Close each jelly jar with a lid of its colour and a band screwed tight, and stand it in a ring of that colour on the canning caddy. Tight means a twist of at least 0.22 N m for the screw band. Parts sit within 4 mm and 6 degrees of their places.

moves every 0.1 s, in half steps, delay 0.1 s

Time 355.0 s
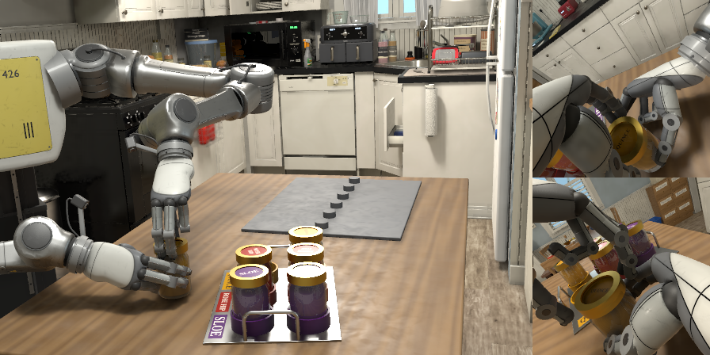C515 R449610515567547558566500424052t513517634i525585635m507586635r489547560e311592500 L450597516499600501475499597070t512492634i526407635m507406635r489456571e484547618

Rt503543486 L496498500498394498500t500498500i500503500m500503500e468546416
Rt503543486 L496498500500410498500t501495500i500505500m500506500
Rt503543486m499479495 L498498502500436498500t501492500m500505500
Rt503543486 L498498502500468496500t501496500i500505500m500505500
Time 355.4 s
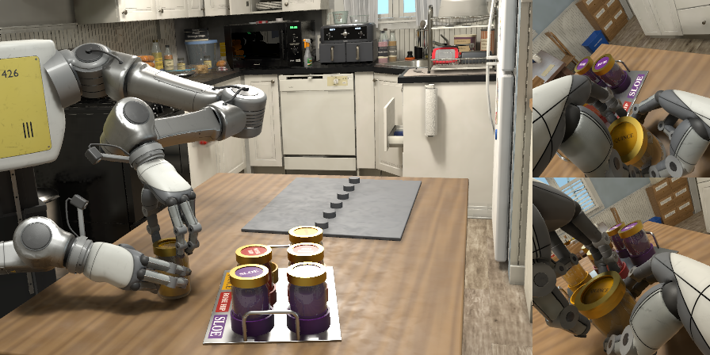C515 R449610515567547558566500425052t513517634i525585635m507586635r489547560e311592500 L450597515499600500418499557063t512489634i526410635m507410635r489456571e478556603

Rt503543486 Lt501496500i500505500m500505500
Rt503543486m500479494 Li499502500m500502500
Rt503543486 L498498502502500500500t501480497i499508499m500508498r500500498
Rt503543486 Lt503465492i498516498m499515496r500500497
